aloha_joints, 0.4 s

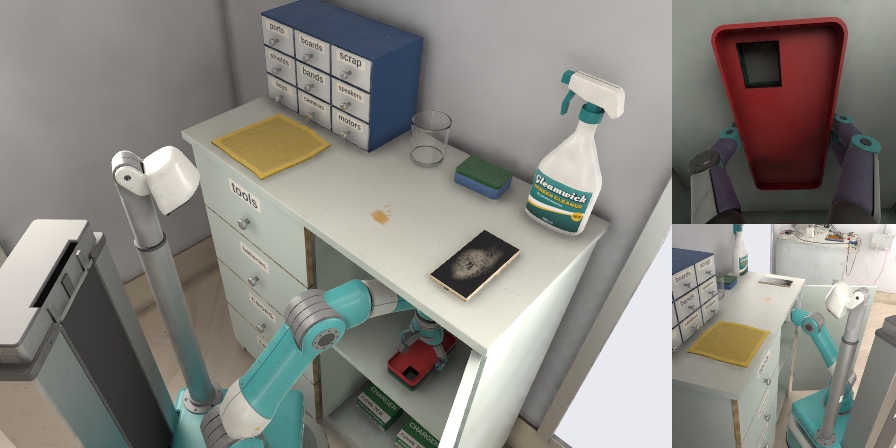R joints -29 31 78 -24 84 -131, 446 212 485, 0 0 -100, -71 70 0, 73, tips 0 -45 123, 10 42 124, -10 43 123. Torso joints 17. Camera 271 -464 1478, -2 75 -66, 100 2 -1
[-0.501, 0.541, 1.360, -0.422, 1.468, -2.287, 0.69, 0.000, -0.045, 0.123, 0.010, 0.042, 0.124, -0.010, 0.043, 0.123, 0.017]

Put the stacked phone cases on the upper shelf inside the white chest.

[-0.501, 0.546, 1.373, -0.414, 1.447, -2.279, 0.55, 0.000, -0.035, 0.123, 0.010, 0.033, 0.124, -0.010, 0.034, 0.123, 0.017]
